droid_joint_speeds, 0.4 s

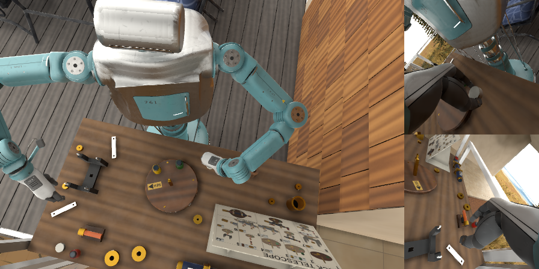R joints 71 95 -66 120 94 -51 -5, 414 -380 226, 0 0 -100, 87 50 0, 27, tips 15 18 124, 15 76 125, 6 43 74. L joints 59 50 -68 110 101 -79 -74, 342 165 94, 0 0 -100, 59 81 0, 16, tips 15 -25 124, 15 -68 125, 7 -45 63. Torso joints 322. Base. Camera 577 82 1122, -34 6 -94, 10 99 2

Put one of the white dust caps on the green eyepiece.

[0.00, 0.00, 0.00, 0.00, 0.00, 0.00, 0.00, 0.72, 0.000, 0.000, 0.000, 0.000, 0.000, 0.000, 0.000, 0.000, 0.000, 0.16, -0.50, -0.12, 0.13, -0.21, 0.10, 0.69, 0.99, 0.000, 0.000, 0.000, 0.000, 0.000, 0.000, 0.000, 0.000, 0.000, 0.000, 0.000, 0.000, 0.000]
